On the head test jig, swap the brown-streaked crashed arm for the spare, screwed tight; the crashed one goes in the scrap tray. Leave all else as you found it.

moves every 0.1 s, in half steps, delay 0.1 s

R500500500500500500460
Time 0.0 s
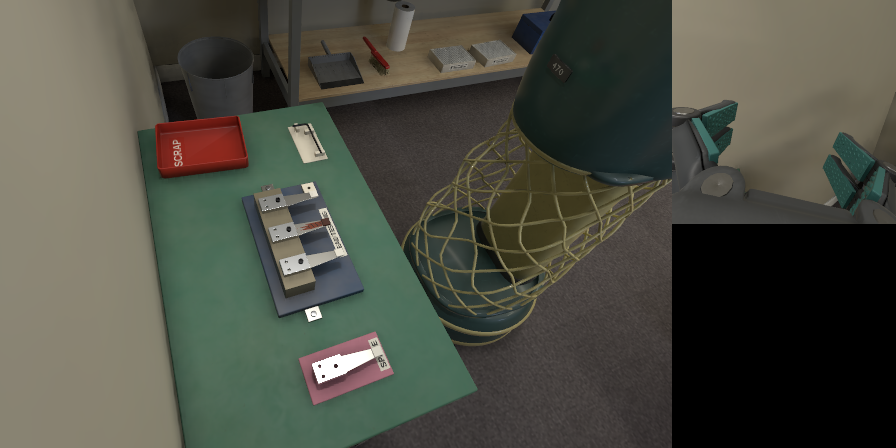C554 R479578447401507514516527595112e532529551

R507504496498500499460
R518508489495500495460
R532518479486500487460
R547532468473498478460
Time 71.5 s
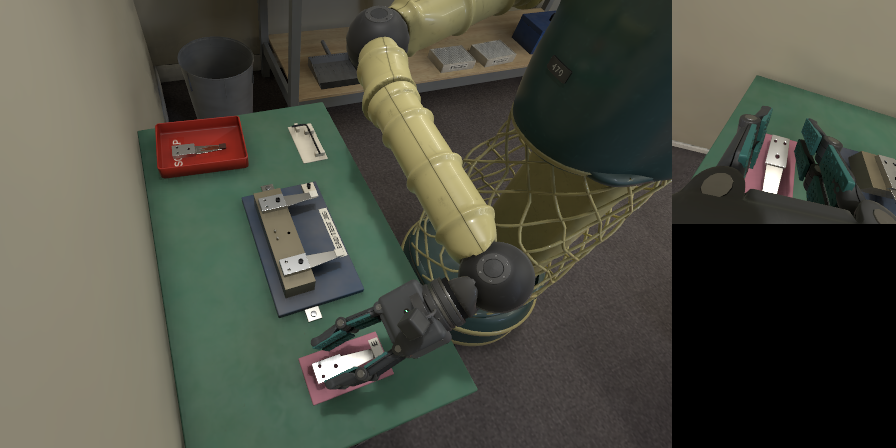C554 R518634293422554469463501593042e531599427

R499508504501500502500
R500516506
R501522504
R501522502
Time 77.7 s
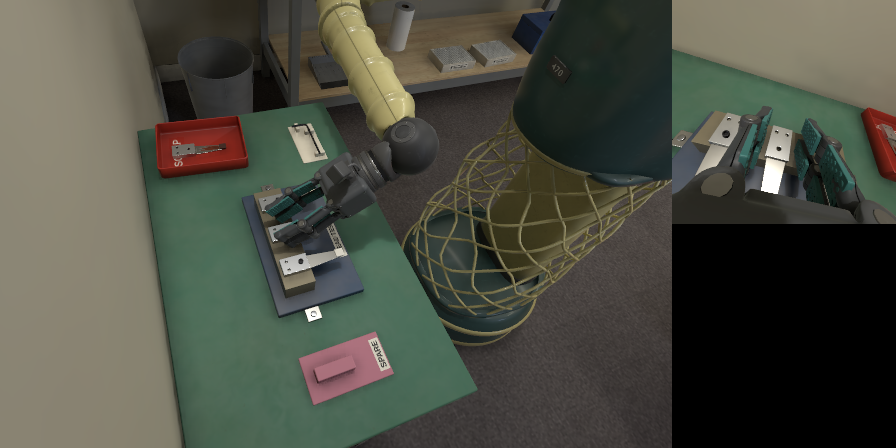C554 R497634347421553468463500593041e512599482

R502482499
R502474501501498498475
R504468515512494491500
R509468535526488481500
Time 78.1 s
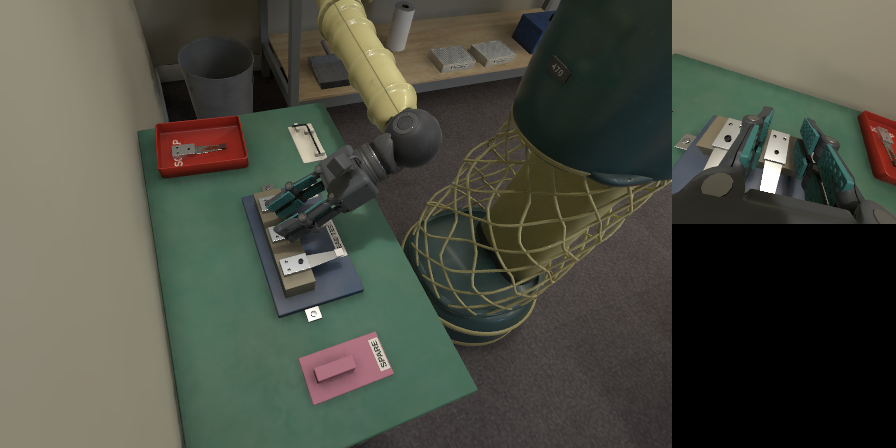C554 R497630348422555468462499592029e512597482

R518476557542478466500e491448542
R522488579553468452500e492448554
R524500587555458444500e495460557
R526512586552454438500e498478552
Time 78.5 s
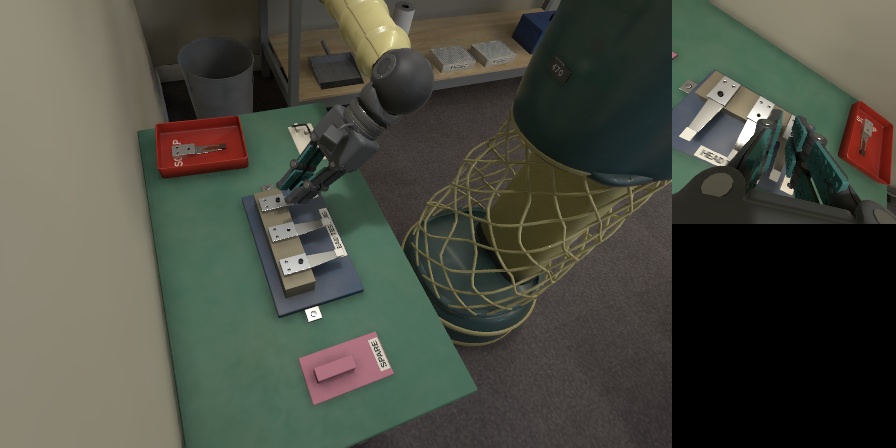C554 R501626361446581478443484580016e510587491

R525524582545452438500e499492544
R523536577538454442500e501514535
R518540559525466454500
R512544538514478469500
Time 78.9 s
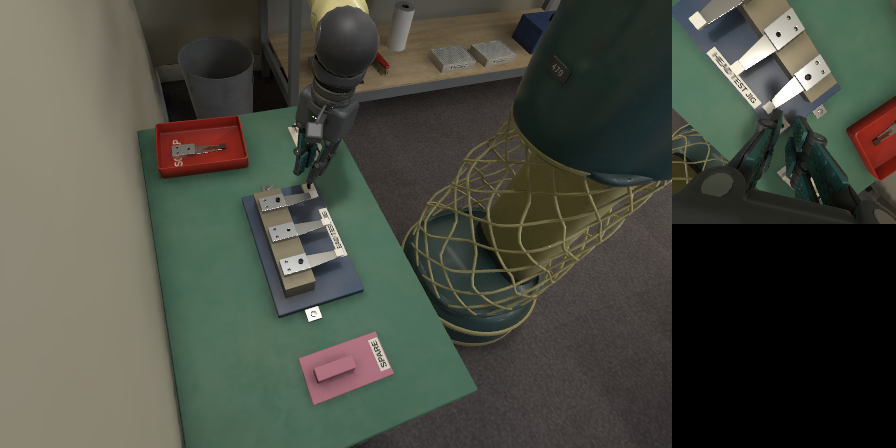C554 R506632378490599495414494551016e510585501

R508538521508488485500
R504528507505496495500
R501512502
hold
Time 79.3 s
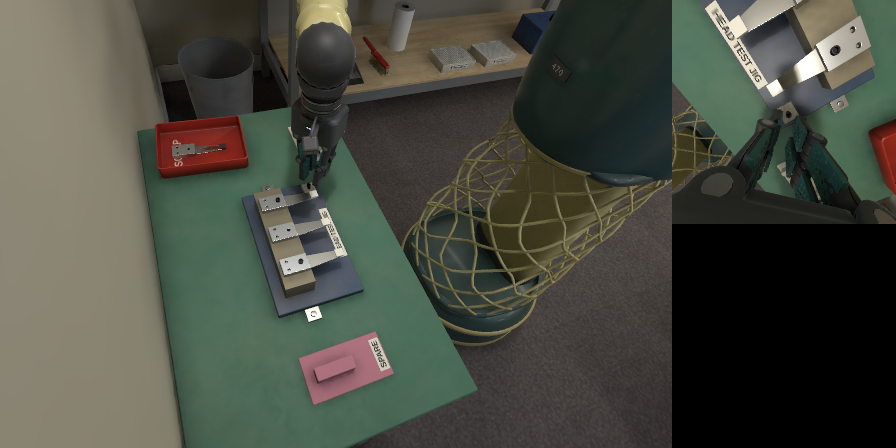C554 R507638382500600499410500544016e510589503

hold
hold
R499506498
R498512499
R498516501
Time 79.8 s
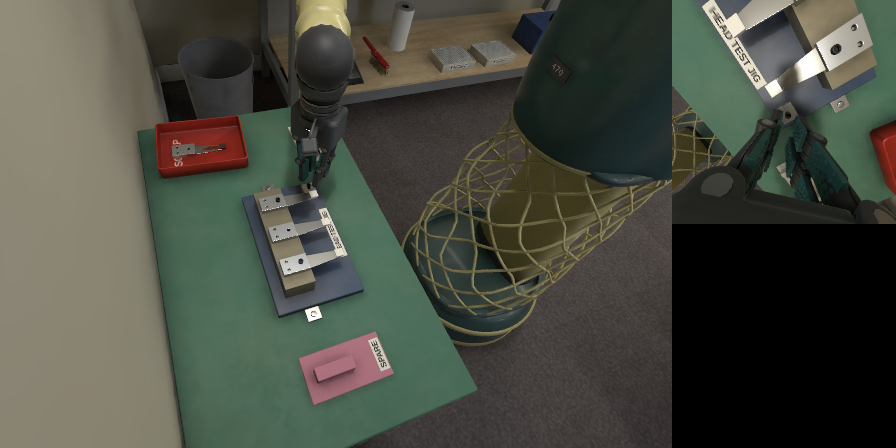C554 R507640382500600500410500545016e510589503

R500514500
R502512499
R502508499
hold
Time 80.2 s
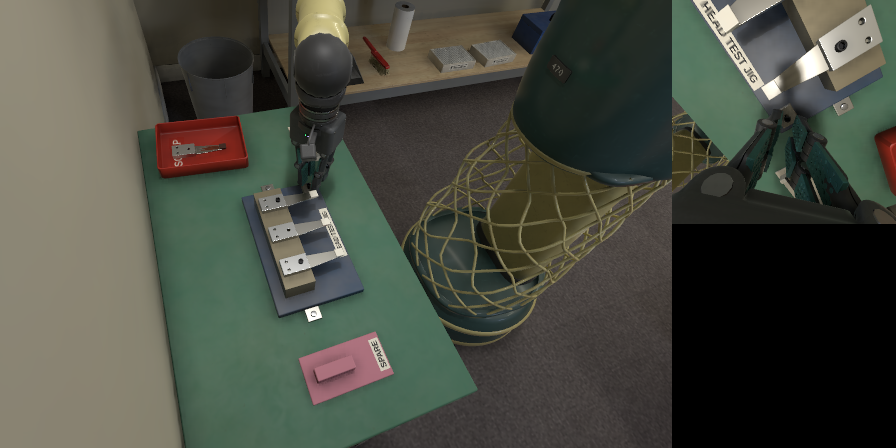C554 R507642382500600500410500545016e511591503

hold
R500500500500502500491
hold
R502500499500500500500
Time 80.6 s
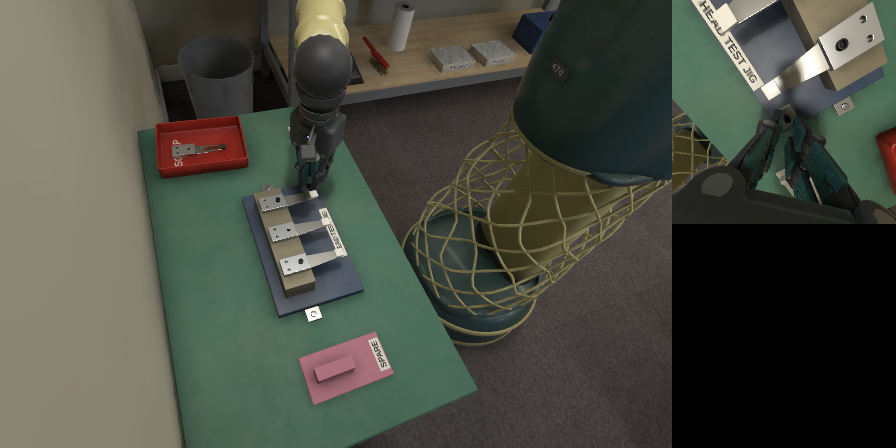C554 R507643382500600500411500545008e511591503

hold
hold
R500500500
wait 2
R500496500
R500492500
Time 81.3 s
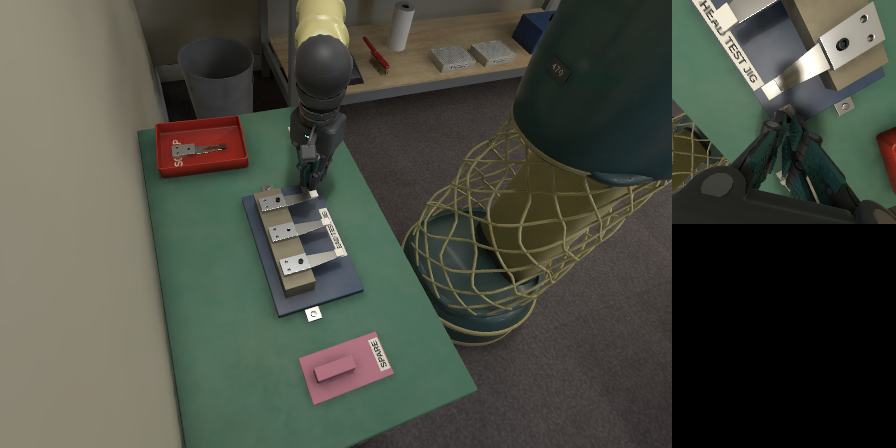C554 R507643382500600500411500545007e511591503

R500486500
R502482499e500500500
R502476499
R499470498500496500500
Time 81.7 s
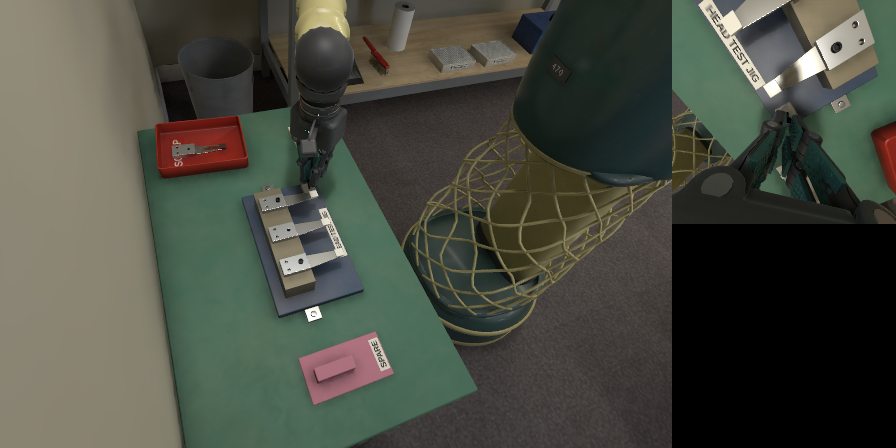C554 R507640382500600500411500545007e511590503

R498464494500474500500
R496462486500448500500
R493462475500426500500e498476476
R491466465500410500500e498484463
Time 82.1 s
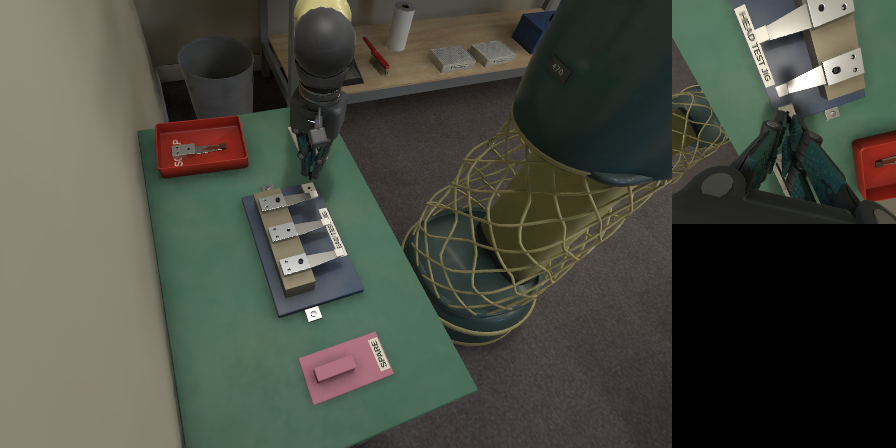C554 R506632380500600499402500519007e510586501

R489474461500402500500e499486459
R491480459500400500500e500486463
R489486461500402500500e500482463
R489490461500402500500e502488460
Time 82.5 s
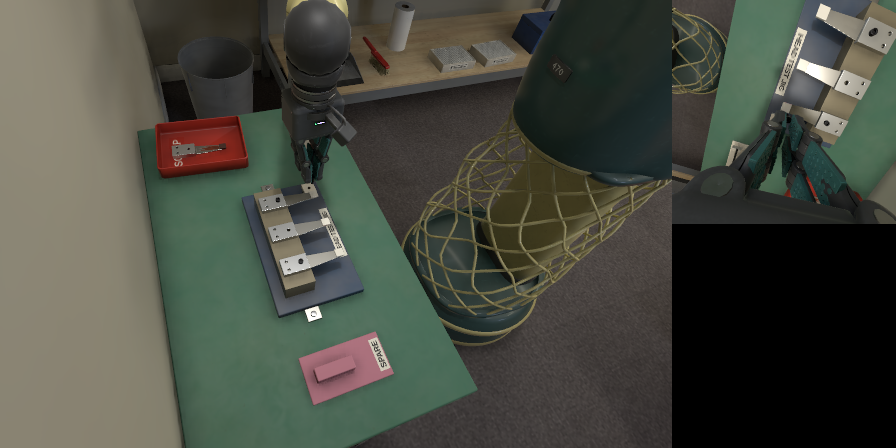C554 R504626372501600500414501449007e510582493

R489490461498400501500e502492462
R489492461498400501500e503490464
R491498461500402500500e504498462
R489496459498402501500
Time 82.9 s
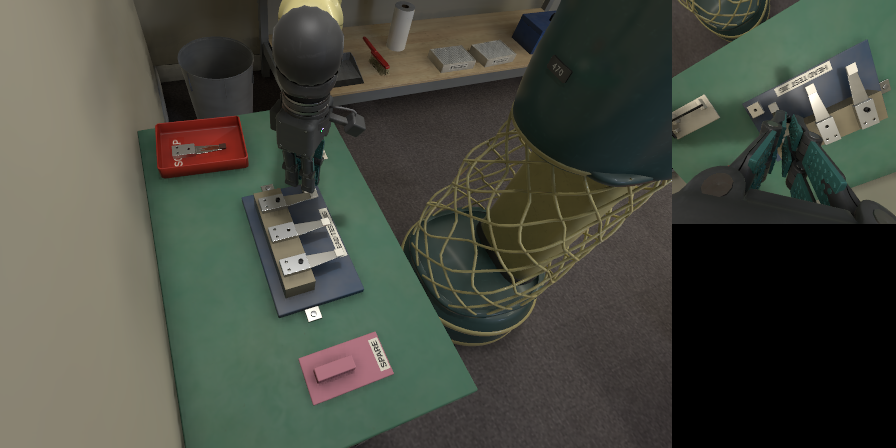C554 R501625364501600500472500404007e510580484

R488500458499402502500
R489502459499402502500
R490502455500400500500e508502454
R487506454500402500500
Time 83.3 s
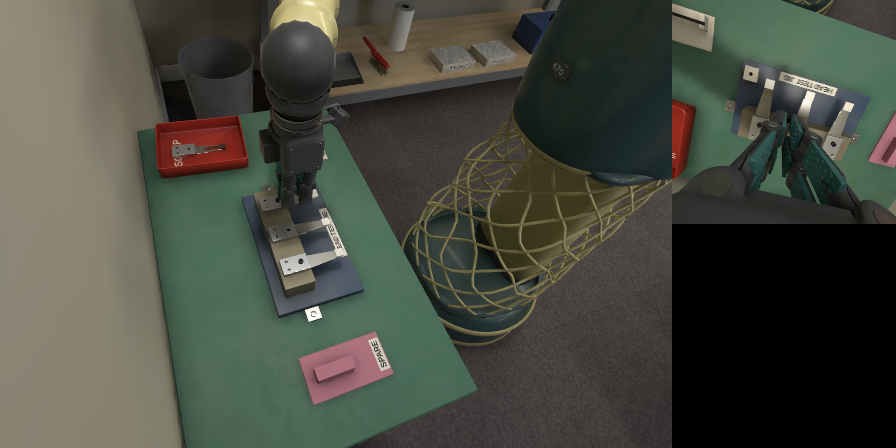C554 R499625355501600500544500410007e511578475

R487514454498412501500
R488518458499430502500
R491522467499454502500
R497524480
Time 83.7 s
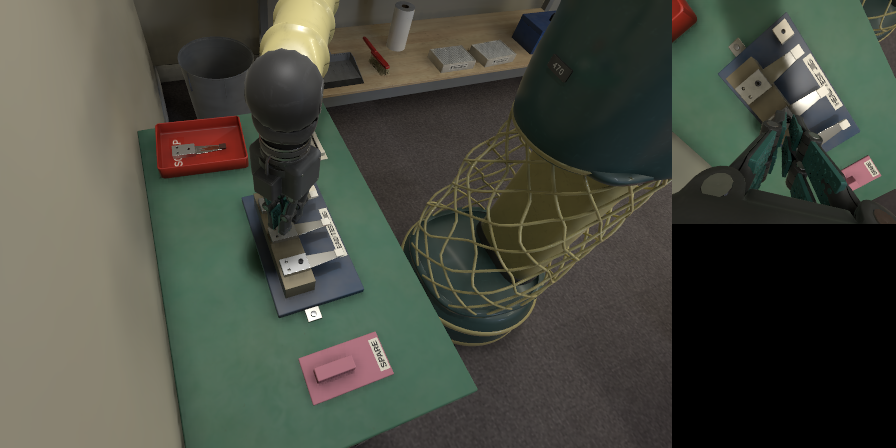C554 R496628345500600500587500451007e513579465

R498518492500496500500
R499508498
hold
hold
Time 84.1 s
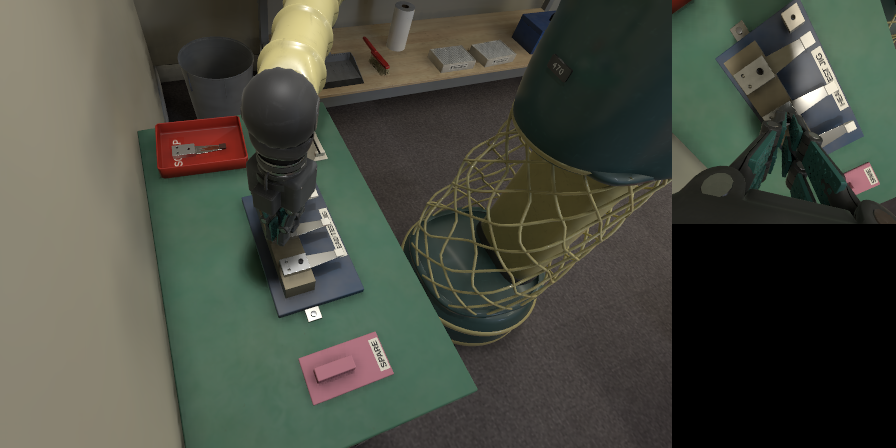C554 R496631343501600500589499455007e514580462

hold
R500500500498500501500
R500502500
R502504499
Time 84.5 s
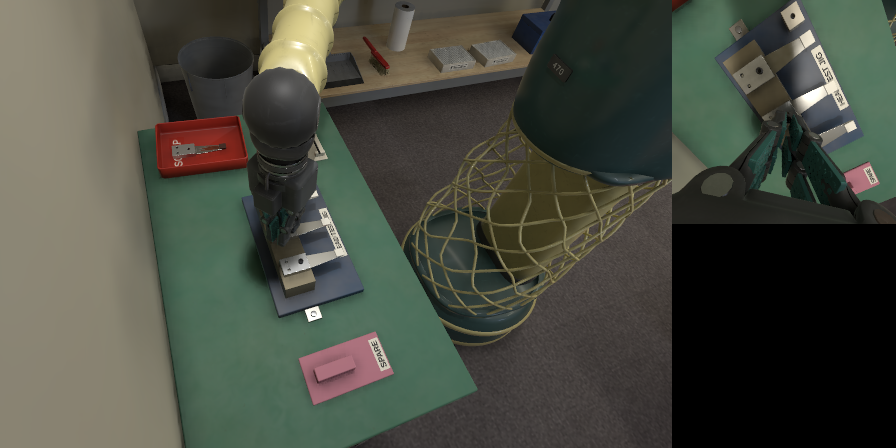C554 R496632343500600499589499455007e514580462

R502504499
R500504500
hold
R500504500
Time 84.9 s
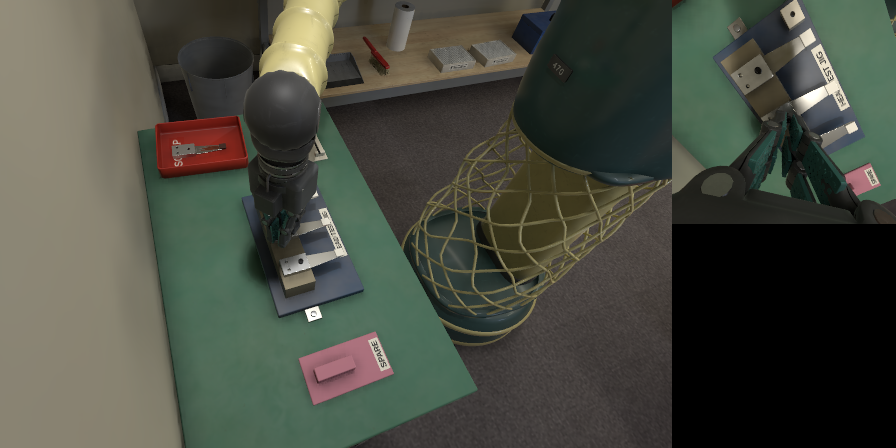C554 R496633343500600499589499455007e514581463

R500506500
R500508500
R500508500
R502506499
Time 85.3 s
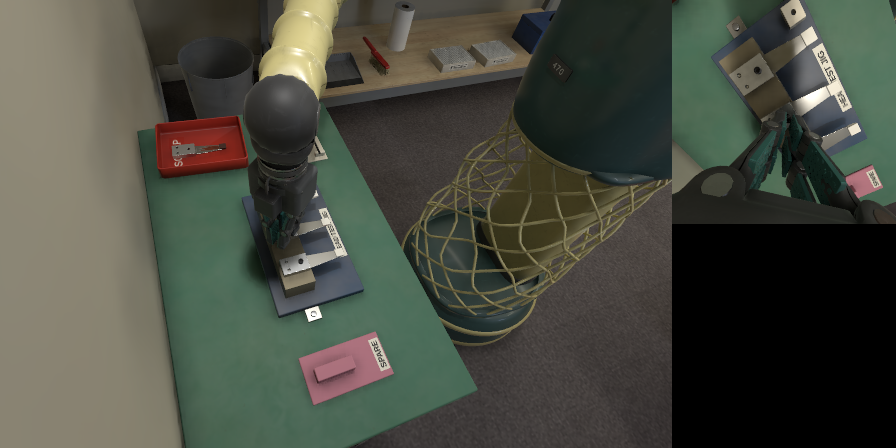C554 R496634343500600499589499455007e514581463

R502504499
R502504499
hold
R502502499
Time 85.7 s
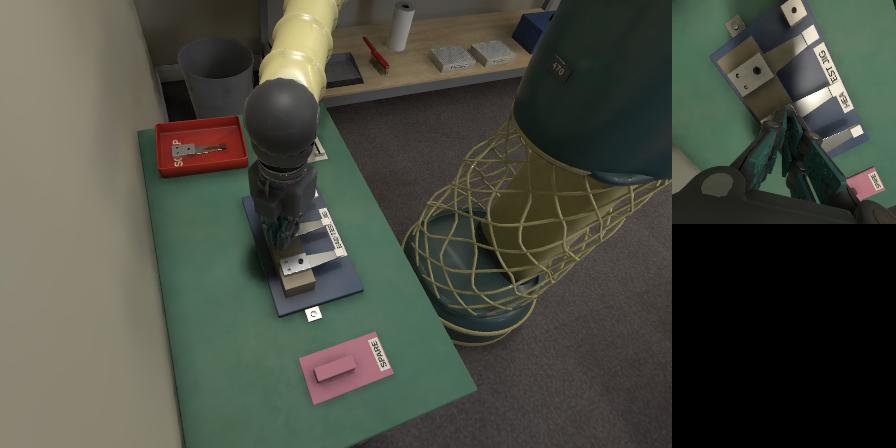C554 R496635343500600499589499455007e514582463

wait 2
R497502503500544500500e500512500
R491502506500588500500
R492502510500604500500
R495502512500604500500
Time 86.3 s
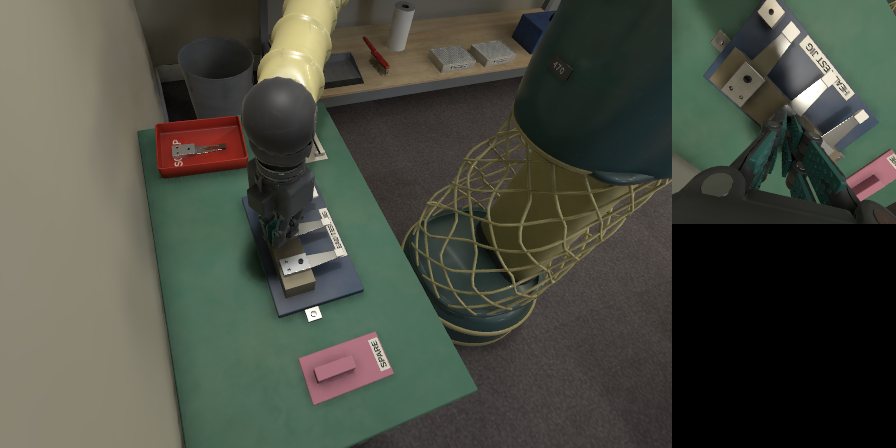C554 R494635344500600499571499429007e514583463

R497502513500604500500e497512511
R500502515500604500500
R505502511500602500500
R508502512500602500500
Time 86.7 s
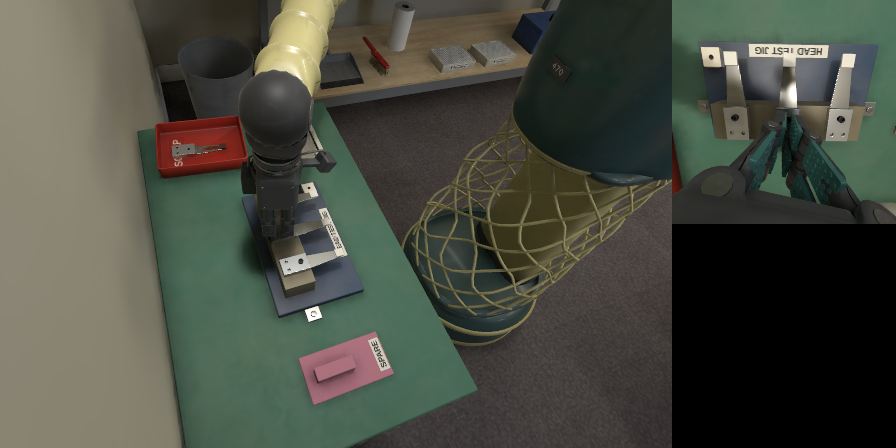C554 R493635347500600499501499400007e513584466

R509502510499600498500e498512515
R512502507499598498500e499514511
R514502506499598498500e499516504
R516502504499598498500
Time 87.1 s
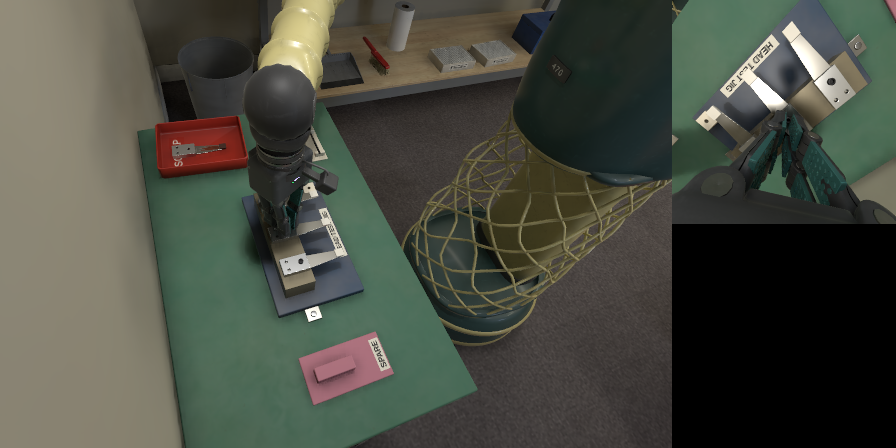C554 R494635350500600499432499427007e513586469

R515502502499600498500
R516502500499600498500e500512500
R516502498501598498500e501514498
R517502495499598498500e501510496
